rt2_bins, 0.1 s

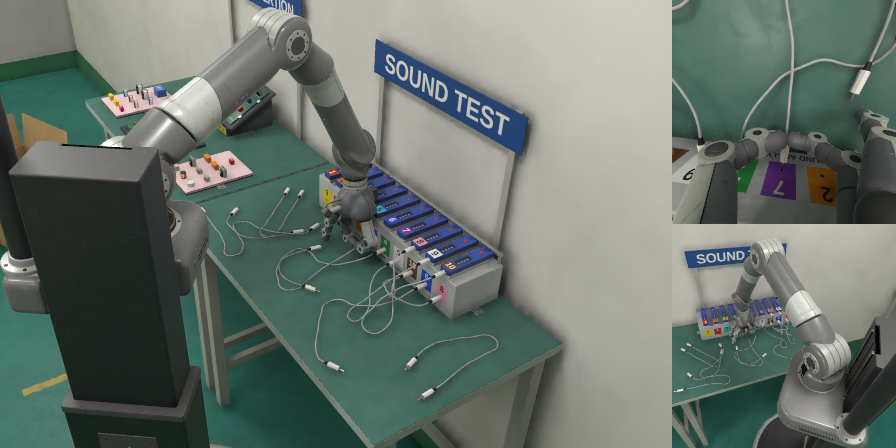R 494 -379 833, -7 -6 -100, 76 64 -9, 0, tips 0 -8 159, 30 100 174, 0 13 161, -30 100 174. Base. Camera -973 -443 1912, 82 7 -57, 9 -100 1

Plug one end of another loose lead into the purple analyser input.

0 126 131 128 128 128 128 255 128 128 128 128 128 128 128 128 128 128 128 128 128 128 128
